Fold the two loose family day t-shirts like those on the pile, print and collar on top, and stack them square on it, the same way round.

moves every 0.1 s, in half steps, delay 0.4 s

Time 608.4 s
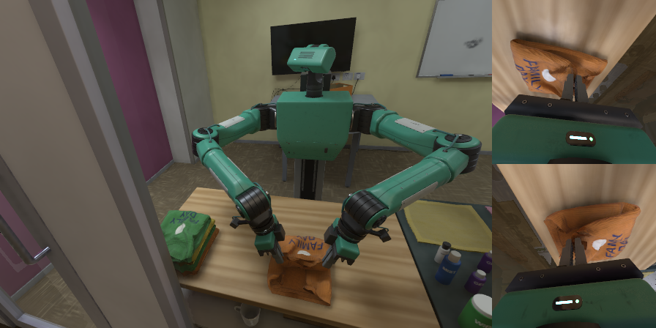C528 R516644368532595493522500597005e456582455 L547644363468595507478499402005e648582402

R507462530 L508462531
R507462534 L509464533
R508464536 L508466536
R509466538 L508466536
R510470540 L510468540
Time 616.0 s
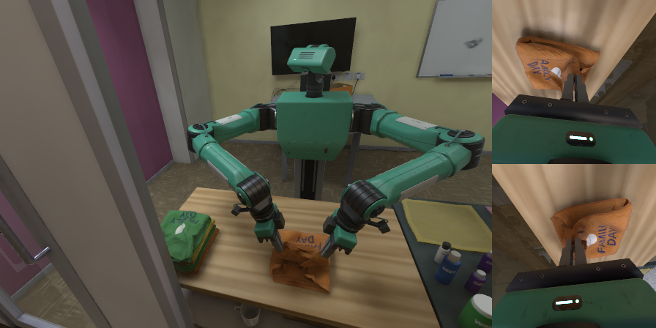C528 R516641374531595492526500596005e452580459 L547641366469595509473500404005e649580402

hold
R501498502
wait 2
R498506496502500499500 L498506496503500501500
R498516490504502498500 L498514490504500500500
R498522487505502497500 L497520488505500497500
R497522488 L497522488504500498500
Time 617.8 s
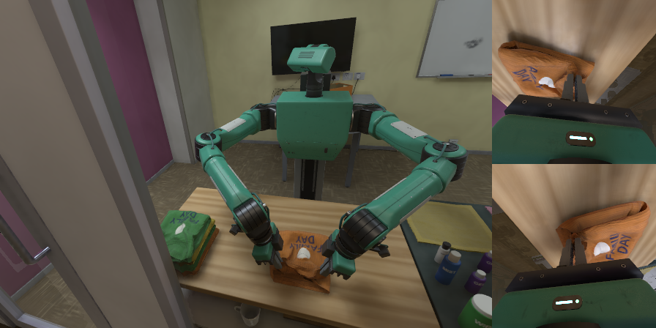C528 R514654368535594503528487595005e460589452 L546655360472594521472513405005e638590401

hold
hold
hold
R499498503
hold
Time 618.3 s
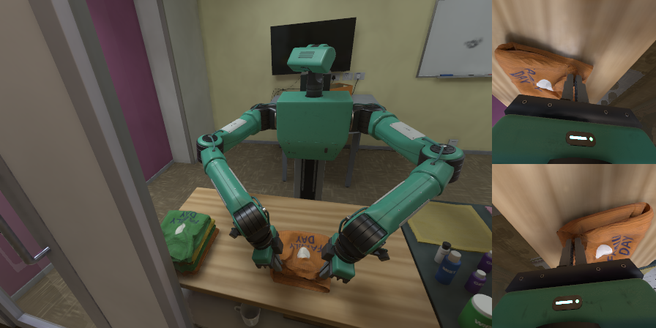C528 R514655368535594503528487595005e461589452 L546655360472594521472514405005e638590401

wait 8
R499500498 L499498498
R500500496497500499500 L498500496
R501500497 L498502496497500499500
R497500499498502501503 L501500497497500499504
L500498500498500501500
R501498502498500501508 L501498502498500501507
L501498502498500501500
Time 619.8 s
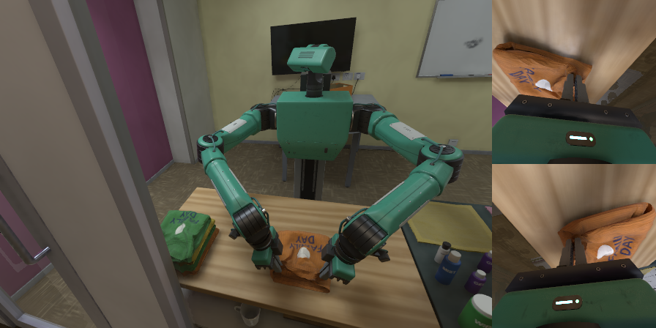C528 R514655367535594502528487595006e461590452 L545656359472594521472513405005e637590401

R501498502498500501507 L501498502498500501507
R501498502498500501500
R501498502498500501500 L501498502498500501500
R501496502494500501500 L500496500494500501500
R499496498490500502500 L499496498490500502500
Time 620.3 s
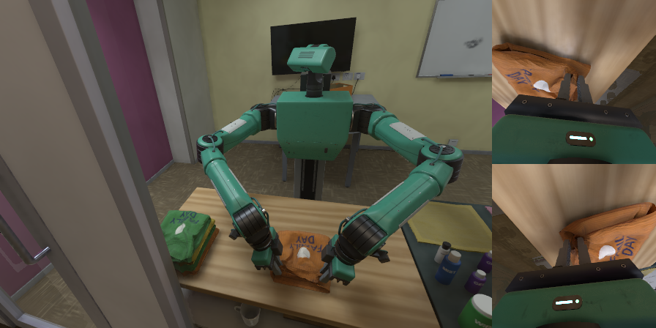C528 R514656366535594501528489595022e461590452 L545656359472594519472511405022e638590401

R497496495488500503500 L497496495488500503500
R498498490488500503500 L498496490488500503500
R495498485488500503500 L495496485488500503500
R494498483488500503500 L494498483488500503500
R493496481490500502500 L495498480488500503500
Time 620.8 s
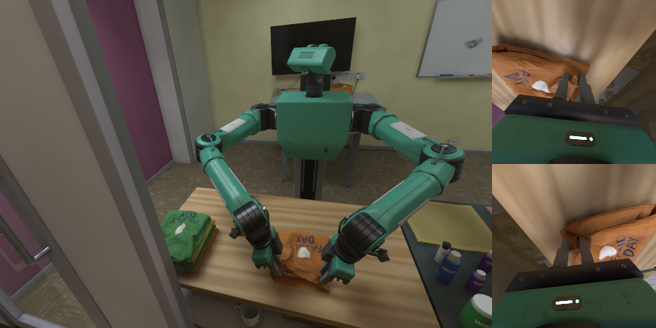C528 R514655366533594495528496596022e459589453 L545656358470594513472505404022e639590401

R493496481491500504500 L495496480490500502500
R497498488 L497496488495500503500
hold
R501498502
hold
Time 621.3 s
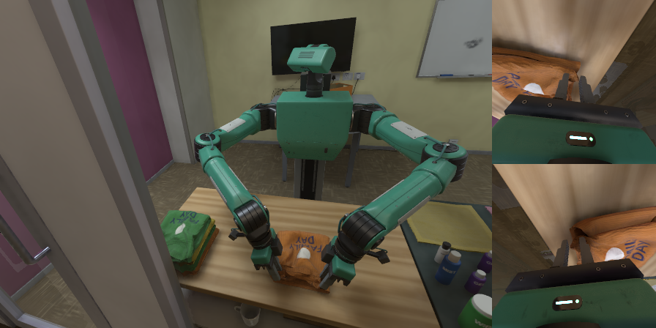C528 R512655361530594486528505596022e459588453 L544655353468595504472495404022e639589401

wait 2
R501478502497500499500 L501478502
R501458502496500500500 L501458502497500499500
R500448504 L502448504496500500500
R500448504496500502504 L503450505496500502504
R499450507 L505450506
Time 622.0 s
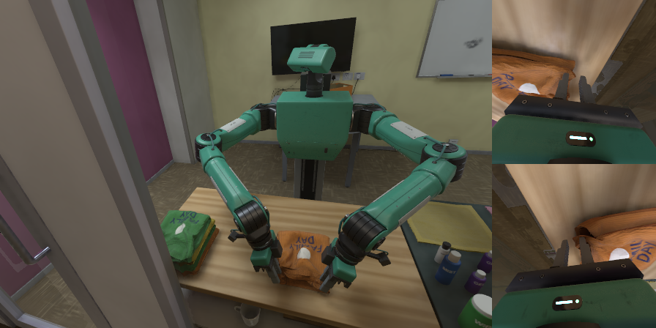C528 R512655360529594485528507596022e459588453 L543655352467594503472493404022e640588401

R500450513500500500504 L507452510500500500505
R499452521 L511450515
R496454524e488474512 L516454519
R497470517 L511470515
hold
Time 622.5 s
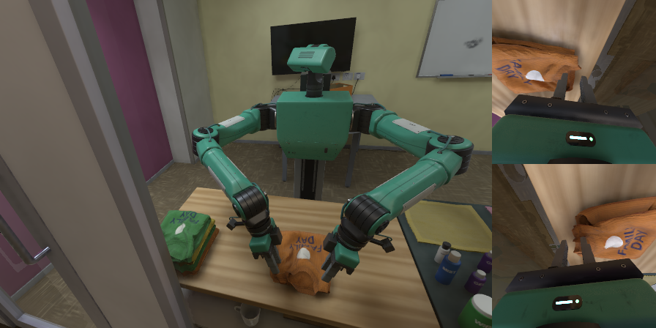C528 R512640361529594482528509595030e456581455 L544640353466594501472491404030e643582402

hold
hold
hold
hold
R492498511496486502503 L511496504497514499500
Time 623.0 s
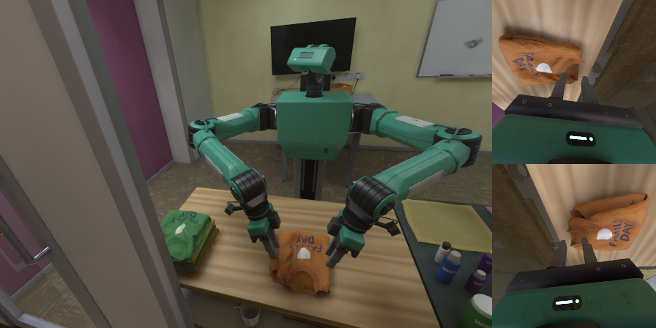C528 R511634364529594482528509595030e454577457 L546634355466594501472491404030e646579402

R484498517495472504505 L519498502493528499504
R483500519494468505500 L521500503493532499500
R487500519494468505503 L522500505493532499500
R488502517495466504500 L521500503493532499500e502502499
R489500514495466504500 L517500503493532499504
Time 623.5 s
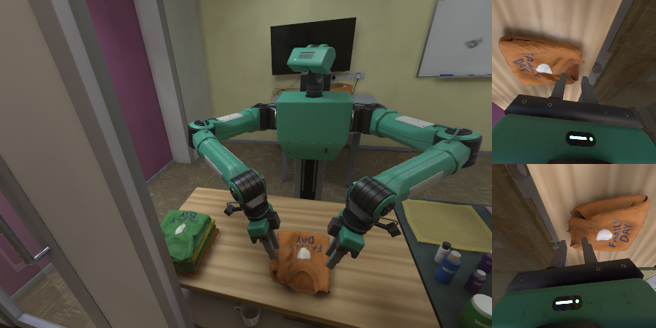C528 R510634365529594483521511597035e452577459 L548634355467594502465490407030e647579402

R491502513494468505500 L515502504493532499500
R493502514494468505505 L513502505493532499500
R495502513494468505500 L512502506491532500500
R496502511494468505503 L509502505491532500504
R497504508495468504500 L506502504493532499500
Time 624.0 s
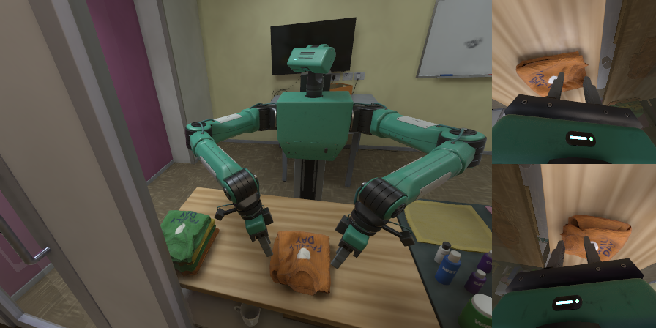C528 R506635369530595488489516598038e450579461 L553635356469595505439484423038e650580403

R499504507495468504500 L503502505493532499500
R503506505494468505500 L501504506491534500500
R506506504491468504505 L498506505491534500503
R508506503491468504500e508504494 L496508506492532502500
R510508502491468504500 L493510508490532502500
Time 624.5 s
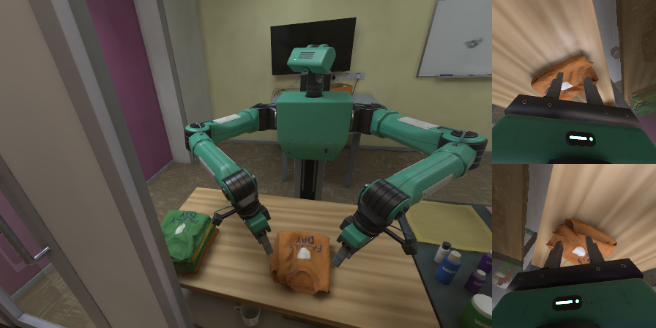C528 R505636371528595491459520589046e449581461 L555636357472596508418480446042e650581403

R513510500491466504500 L490510507489532501500
R515512499491466504504 L488512508489532501503
R513514500491468504500 L488514508492532502500
R515516499491468504500 L488514508492532502500e484506499
R515518499491468504500 L487516506489532501500
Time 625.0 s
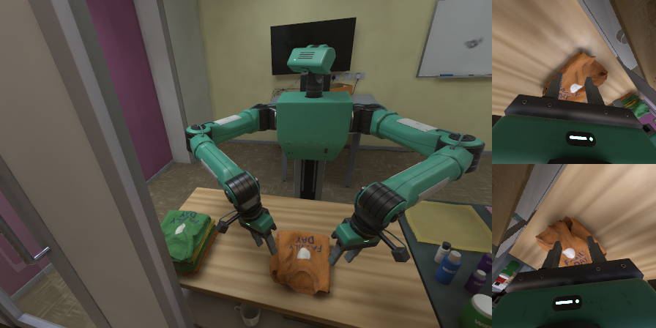C528 R507639372527596492433524571051e451582459 L554639358473596508406476477045e648584402

R513518500493468503505 L488516508489534501504
R512516501493468503500 L490518507490534502500
R512518501490470502500 L491520504492530502500
R510520502494482501500 L493520503494518501500
R505520502498494501500 L494520505
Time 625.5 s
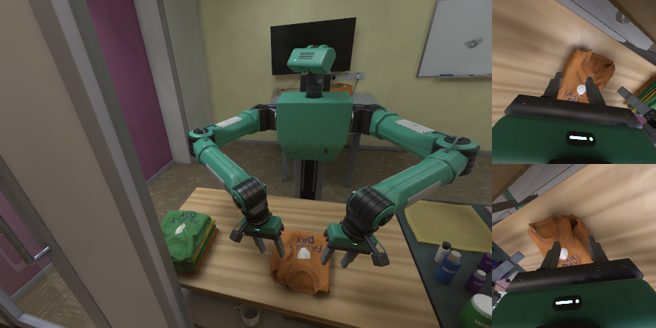C528 R511644371525597493413526541060e453585457 L550644359475597508404474513052e645586402

R505522502 L495524504
R507524501 L495528504
R505528502e510508493 L495530503
R503526501e511510490 L495528503
R503514501 L497516504
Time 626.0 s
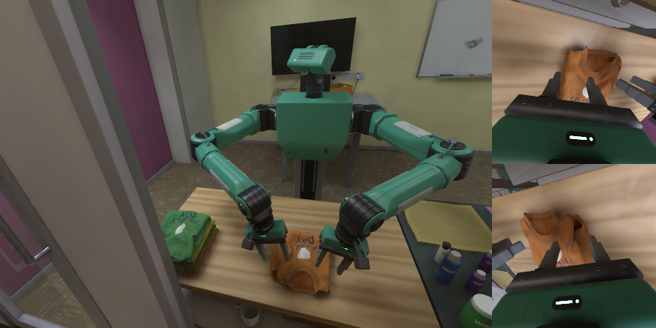C528 R513649371525597493407526527060e454589456 L548649360475597507407474528052e643589401

hold
hold
R500498504
hold
hold
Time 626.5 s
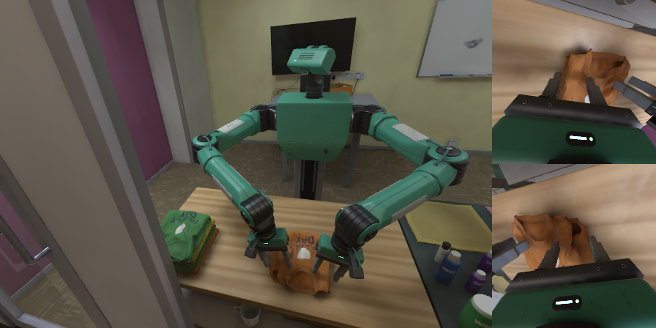C528 R514655370525597493407526527060e455591456 L547656360475597507407474527052e642592401

R502508504 L502508504
R504524509 L502524510
R504528509 L501528511
R503518505 L501518506
R504508503 L500508504
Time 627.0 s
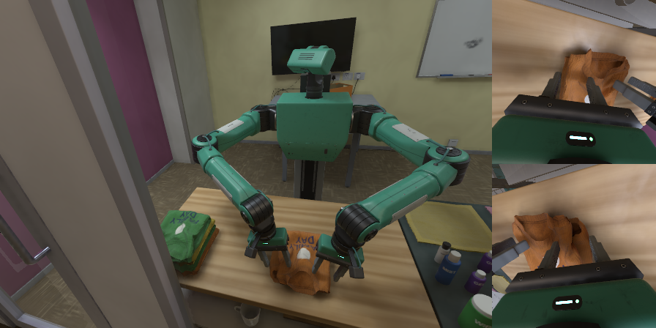C528 R514656371525597493407526527060e455591456 L547656360475597507407474527052e642593401

R504506503 L499504503
L497506504
L499508503
L498506501
L498508501
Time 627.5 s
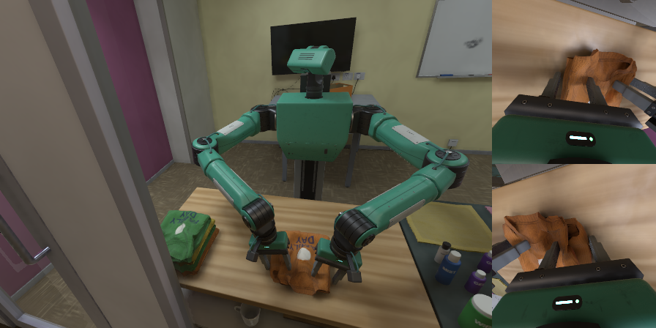C528 R514661372524597493407526527061e455593456 L547661362475597507407474527052e642595402

hold
L500506500
hold
L500504500
R504506503501500497495 L500504500501500502496
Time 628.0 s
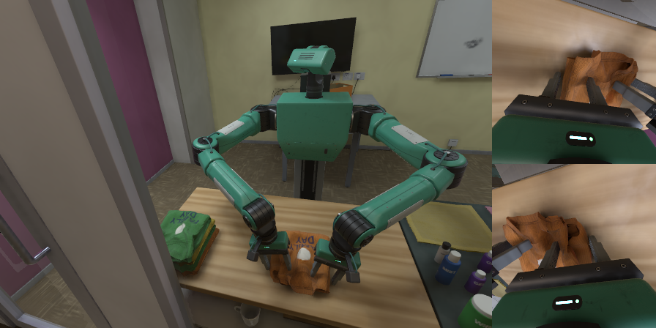C528 R514661372524597492407525527060e455593456 L546662362476597507407475527052e642596402

R505506502
L499504503
hold
R504504500499500498495 L499504503500500500496
hold
L498504501
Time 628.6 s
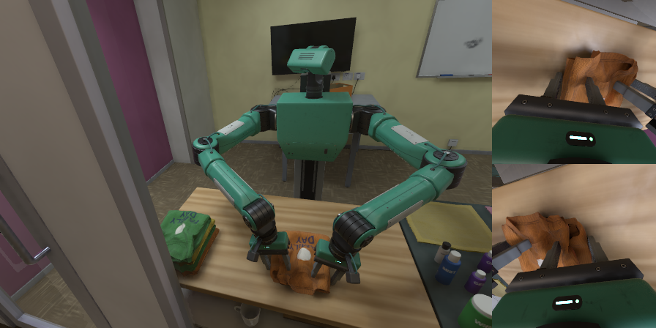C528 R515661372524597493407525527056e456593455 L546662362476597508407475527048e642596402

hold
R504504500501500497495 L498504501501500502495
hold
R504504500 L499504503
hold
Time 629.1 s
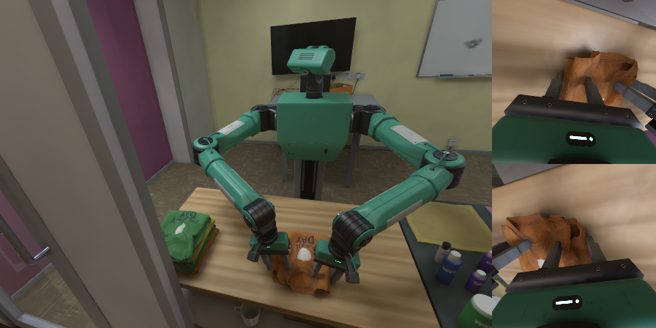C528 R515661372524597493407525527051e456593455 L546662362476597507407475527045e641596401

R504504500499498498495 L499504503501500502496
hold
R504502500499500498497
L498506501
R503504501499500498497 L498506501500500500496
R503504501 L498504501
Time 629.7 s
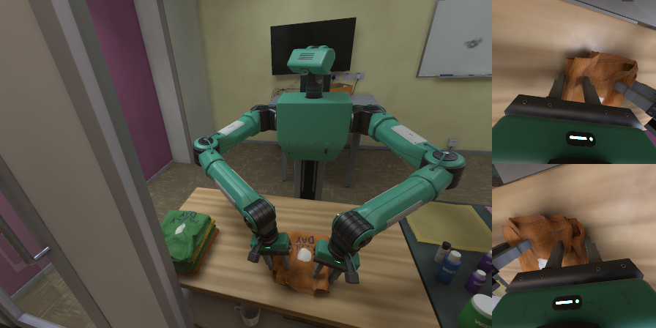C528 R515661372524597493407525527042e456594455 L546662362476597508407475527036e641596401

R503504501500500500497
hold
R503504501500498500497 L501504502499500503496
hold
R503502501 L501504502500500500497
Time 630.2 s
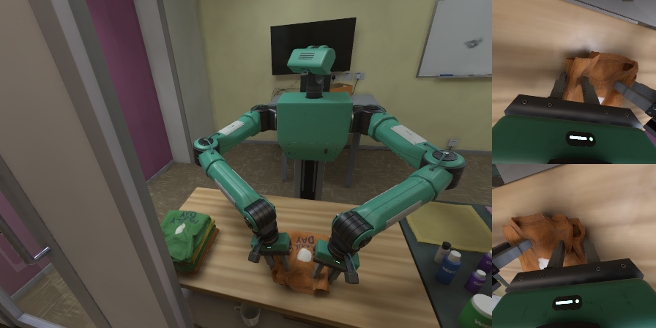C528 R516661371525597493407526527035e456594455 L546663362476597508407475527033e641596401

hold
R503504501499500498495 L498504501500500500497
R504504500
hold
hold
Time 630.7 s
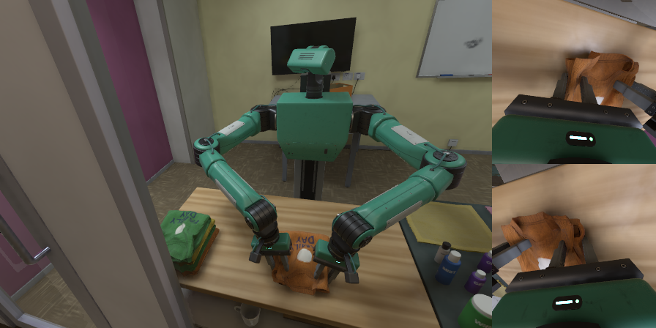C528 R516661371524597493407525527033e456594455 L546663362476597507407475527027e641596401

R504504500500500500494 L500506500500500500496
hold
L501504502
R501504502
R501504502500500500494 L501504502500500500495
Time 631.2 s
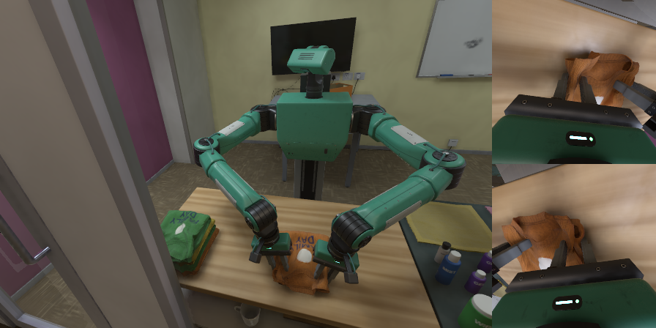C528 R517662371524597493407526527023e457594455 L545663362476597508407474527022e641596402

R503504501
hold
hold
R501506502503500501493 L502506499500500500495
hold
R499506503501500502500
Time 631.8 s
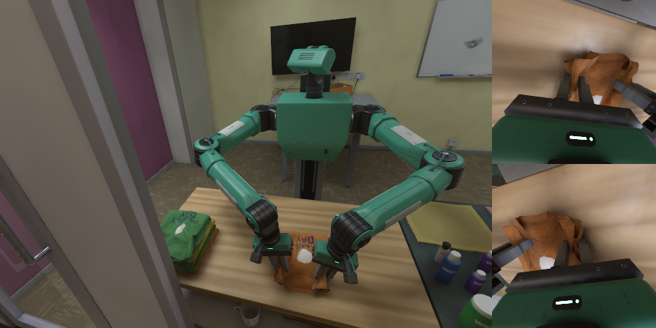C528 R517662371525596492407526527020e457594455 L545663362475597508407474527018e641596402

hold
R499508503501500502492 L503506501499500498493
R501506502501500502492 L503506501499500498493
R498508501501500502493 L504506500501500497495
R498508501501500502493 L504506500501500497495
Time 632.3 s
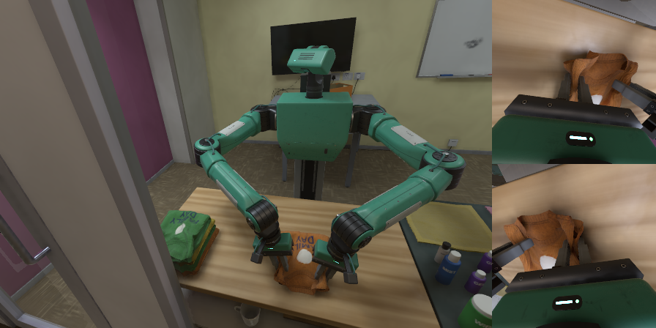C528 R517661371525596493407526527017e457594454 L545663362474596508408473527014e641597402

R496508502501500502494
R497506504
hold
R498508501
L506506499
R496506502
hold
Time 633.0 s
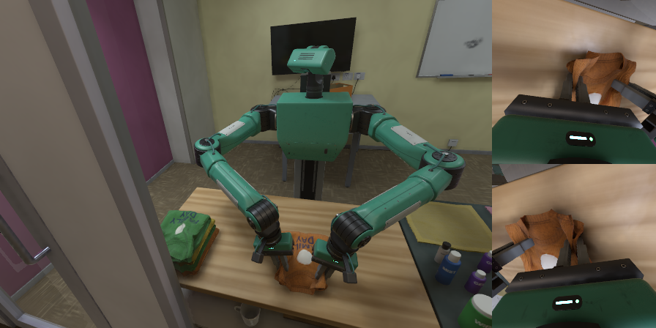C528 R518661371525596492407527526013e457594454 L545663362474596508408473528008e641597402

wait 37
R499504503499502503500 L504502500496498497500
R499500503 L504498500495498498500
R499494503497500504500 L504492500495498498500
R499488503495500504500 L504486500495500498500
R499484503495502503500 L504482503495500498500
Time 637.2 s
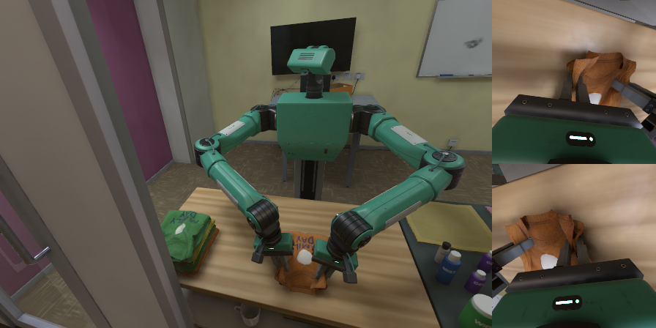C528 R518661371525597492407526527012e457594454 L545662363474596506408474527008e641596402

R500478504495502503500 L502478504494500501500
R501474506490500502500 L503472505490500502500
R501470506486500504500 L503468505484500503500
R502464508483500506500 L502464510482500504500
R502460510483500506500 L503462512482500504500
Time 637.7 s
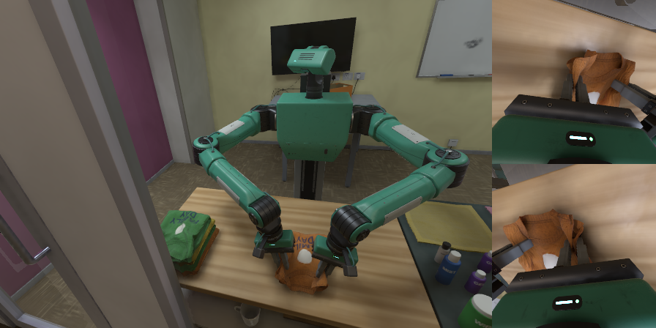C528 R518658371523597488407525527012e456591455 L545659363474597502407475528007e643594402

R503458512482500504500 L503458512483500506500
R504460514482500504500 L504460514483500506500
R503458516480500505500 L505458515480500505500
R506458522479500508500 L506458522478500506500
R507456525479500508500 L506456526479500508500
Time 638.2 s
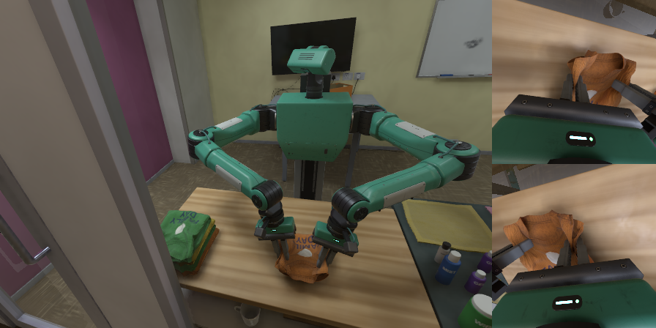C528 R519649373518595473406525523012e450585459 L545650365471595487408476532007e650588402

R508456527478498506500 L508456527478500506500
R508456527478498506500 L509456529478500506500
R508456531478500506500e485474520 L508456531478502506500
R509456533481500507500 L509456533480502505500e519474508
R513458536483500506500 L510456535482500504500
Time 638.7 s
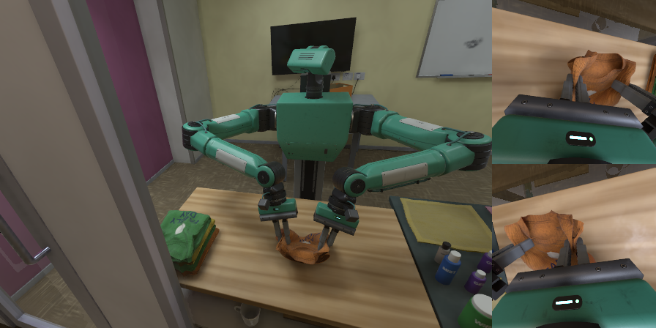C528 R520637378513588455404523518012e445578465 L547638370465588469410478537007e658581404

R511458537483500506500 L509458538483500506500
R511456537483500506500 L510458540483500506500
R511456532483498506500 L510454535482500504500
R508452527483498506500 L509454529484500503500
R506450522486500504500 L506450522488500503500
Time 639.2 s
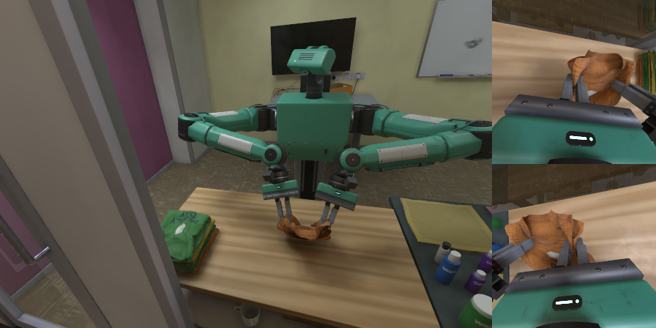C528 R523626387508579439403520514012e441571471 L549627379461579453411480541007e664575407

R505446515492500502500 L503446516492500502500
R504444514494500501500 L502442514492502502500
R503440512495500503500 L502440513492502502500
R505436511493498503500e502464513 L503438512495500503500
R504434509493498503500 L502434510495500503500
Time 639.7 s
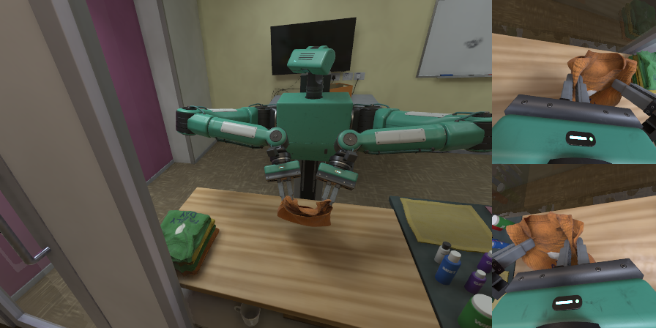C528 R525612394505571430402518511012e440566474 L551613386458571443412482543007e667570409

R503432505492500502500 L502430508494500501500
R502434504494500501500 L500434504494500501500e498466510
R501458502 L499458503
R501484502498500501500 L499484503498500501500
R501498502
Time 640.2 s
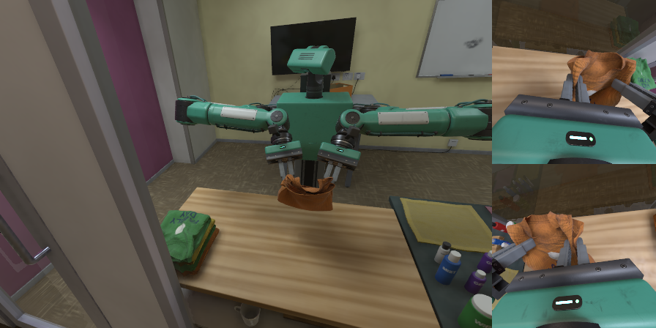C528 R526595396504566425402517509012e440557478 L552596388457566439412484545007e668562411

L501500502
hold
hold
L502498504
hold
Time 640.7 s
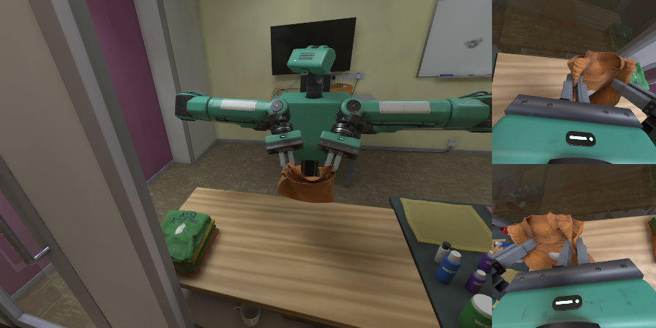C528 R526590396504565424402517509012e441554478 L551591388456565438412484545007e668558412

R502498504
hold
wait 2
B500497500
B500489500
B500478500
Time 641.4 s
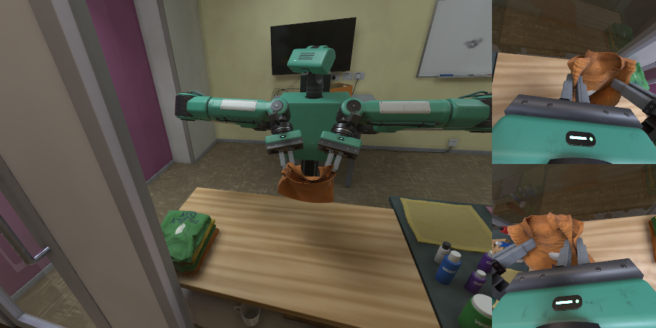C528 R526590396504565424402517509012e441554478 L552591388456565438412484545007e668558412

B500467500
B500457500
B500448499
B500441499
B500437500
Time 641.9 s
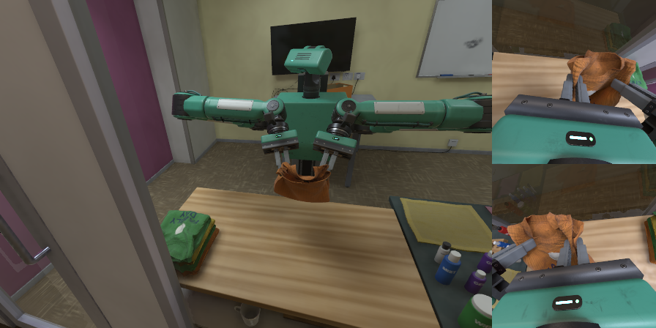C528 R516590399504565424402517510012e432554481 L541591391456565438412484545007e660558414

B500436500
R499498503 B500436499
B500437499
B500441500
B500448500
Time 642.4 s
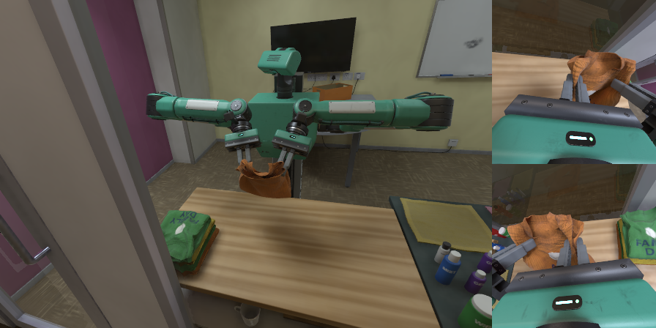C528 R483590409504565424402517510012e401554490 L509591401456565438412484545007e629558423

B500456500
B500466500
B500477500
B500488499
hold
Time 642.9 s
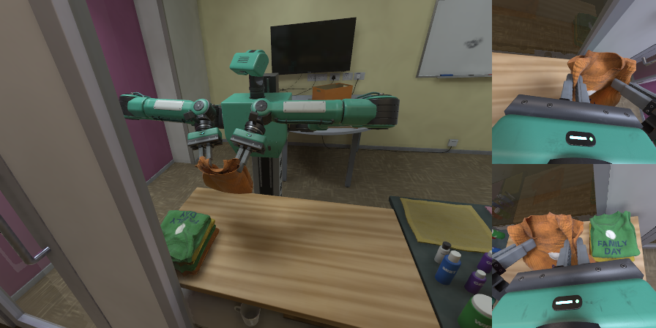C528 R456590417504565424402517510012e372554499 L482591409456565438412484545007e599558432

hold
hold
hold
hold
hold
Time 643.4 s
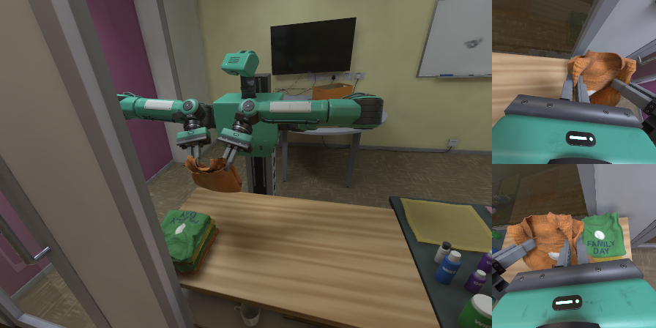C528 R451590418504565424402517510012e366554501 L477591410456565438412484545007e593558434

hold
R498498501 L498498501
R478502495502500499500 L480502494502500499500
R457508489504500498500 L459508488504500500500
R448510487504498498500 L449510486504500500500
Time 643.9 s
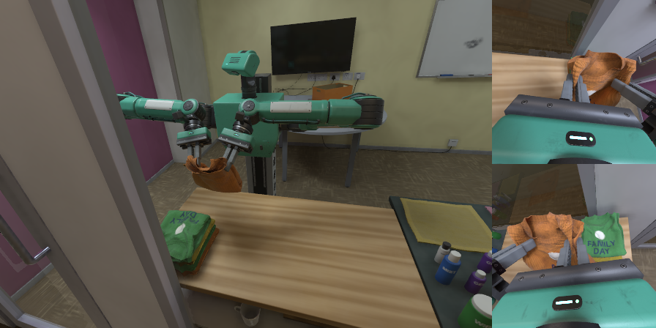C528 R451590418504565424402517510012e366554501 L476591410456565438412484545007e593558434

R451510485504498498500 L452510487504500500500
R456510487505500497500 L457510489504500500500
R459512488505500497500 L462512489506502499500
R464512488504498500500 L465512488
R465514488504498500500 L467512487504500498500
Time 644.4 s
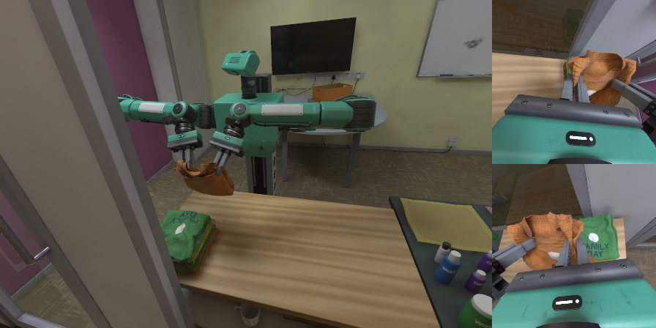C528 R440592415505567426402518510012e360559506 L466593407456568440412483545007e583559430

R468514489504500498500 L471514490504500500500
R472516491504500498500 L473516490506500499500
R476516491505500497500 L477518489506500499500
R480516490508500498500 L478516491506500499500
R481518492508500498500 L481518492506500499500
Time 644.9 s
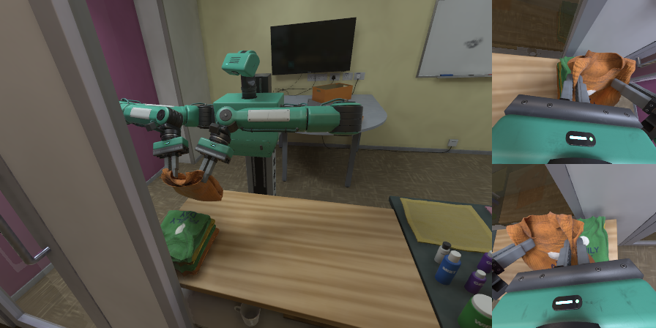C528 R430597411506571430402519510012e356563510 L456597403457571444412481544007e573561428

R481520492508500498500e499506498 L482520491508500498500
R483522492506498499500e499506498 L483522492507500497500
R486522493506498499500 L486522493507500497500
R488524494507500497500 L488524494508500498500
R490522494507500497500 L493522494506500499500
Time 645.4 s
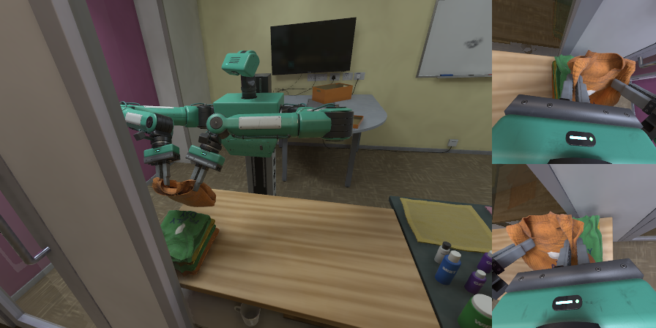C528 R423603408508576435403520512012e355566511 L449604400458576450412479542007e566564426

R496514497 L498514496
hold
hold
hold
hold
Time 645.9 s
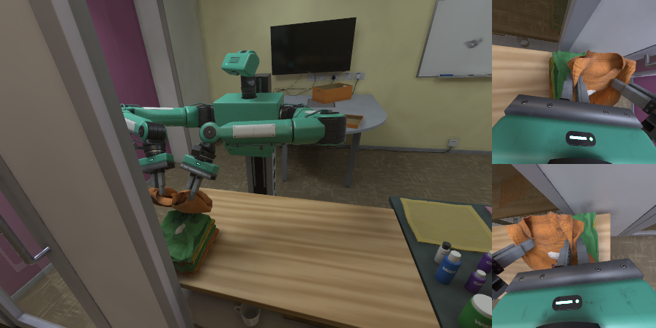C528 R420609406510579439403522512012e355568510 L447609398460579454411479541007e562567425

hold
R502498499 L502496499
hold
R503496501
L503498501
hold
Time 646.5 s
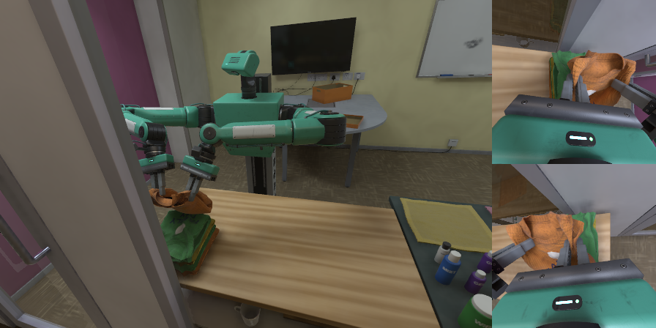C528 R420608406510579439403522512012e355568510 L447609398460579453411479541007e562567425

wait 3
R505508506503500501500 L503508507502502499500
R505516511 L505518511504502498500
R504520509 L504520509504500500500
R503518505502500499500 L503518505
R502516499504500498500 L502516499504500498500
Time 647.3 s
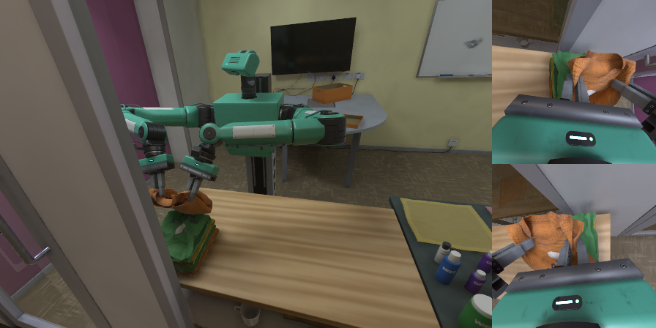C528 R420608406510579439403521513012e355568510 L447609398460579454411479541007e563567425

R499512494504500500500 L501512493504500498500
R497510488504500500500 L498512487504500498500
R497510484504500498500 L498512486504500500500
R498512481504500498500 L496512482504500500500
R496512482504500500500 L496512482504500498500
